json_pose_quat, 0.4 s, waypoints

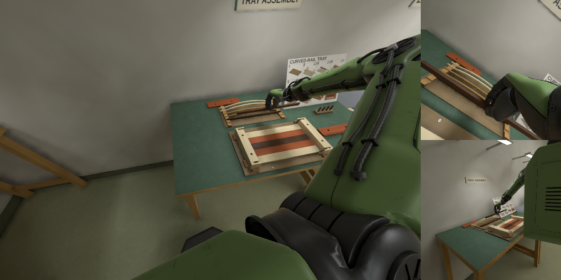R 555 -560 143, 12 -4 -99, 97 -18 12, 4, tips 15 39 124, 24 57 125, 6 57 125, -10 38 59. Base. Head -23 52. Camera 120 -30 624, 57 -24 -78, -39 -92 0
{"arm": {"position": [0.555, -0.560, 0.143], "rotation": [0.052, 0.769, 0.636, 0.035], "gripper": 0.004, "thumb": [0.015, 0.039, 0.124], "index": [0.024, 0.057, 0.125], "middle": [0.006, 0.057, 0.125], "ring": [-0.010, 0.038, 0.059]}, "base": [0.000, 0.000, 0.000], "head": [-0.399, 0.899]}

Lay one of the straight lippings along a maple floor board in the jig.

{"arm": {"position": [0.506, -0.574, 0.093], "rotation": [0.037, 0.770, 0.637, 0.010], "gripper": 0.000, "thumb": [0.016, 0.050, 0.120], "index": [0.023, 0.051, 0.123], "middle": [0.005, 0.052, 0.122], "ring": [-0.010, 0.038, 0.058]}}
